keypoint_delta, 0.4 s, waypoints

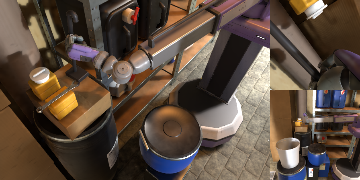R -218 448 611, -40 -34 85, -89 -7 -45, 0, tips 20 56 111, 21 35 72, 6 28 73, -8 25 72, -19 28 71. Camera 1594, 1 78 63, 100 -2 0

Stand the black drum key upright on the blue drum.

R499494500499502500499502500t504527477i498496500m499498503r500500501l503500498
